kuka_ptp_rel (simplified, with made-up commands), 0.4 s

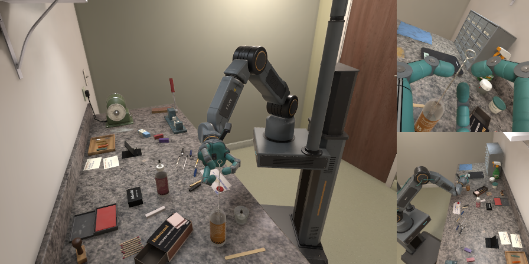R joints -52 44 98 105 79 -82, 339 662 216, -16 99 2, 99 16 -2, 26, tips 0 -21 133, 18 10 133, -18 10 132. Torso joints 529. Camera 301 1149 559, 15 -90 -42, -99 -14 -4

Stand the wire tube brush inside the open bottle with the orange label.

PTP_REL {A1 3.78, A2 -5.17, A3 5.54, A4 -4.36, A5 2.59, A6 0.09}
GRIP(26.0)
